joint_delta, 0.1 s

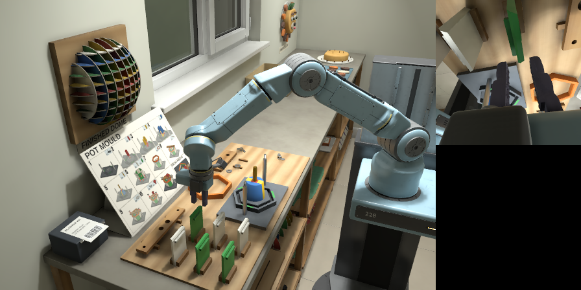R joints 54 51 0 77 -16 61 -70, 421 -503 131, 0 0 -100, -2 -100 0, 25. Torso joints 534. Base. Camera 1232 -65 784, -80 -38 -45, -42 91 -2

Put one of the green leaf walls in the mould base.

R499508501487497506494500 B500500500
